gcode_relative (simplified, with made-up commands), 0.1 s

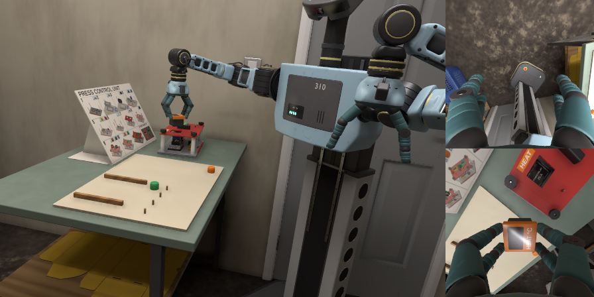R 281 -506 992, 0 0 -100, -99 11 0, 47, tips 19 -31 130, 19 32 131, -19 32 131, -19 -32 131. L 301 300 1092, 0 0 -100, 48 -88 0, 112, tips 19 66 131, 19 -66 131, -19 -66 131, -19 66 131. Base. Camera 894 606 1237, -59 -76 -28, -80 59 9

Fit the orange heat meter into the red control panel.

T1 G91 G1 X-11.4 Y-21.0 Z-3.3 A-0.1 B0.0 C-6.6 S32.2
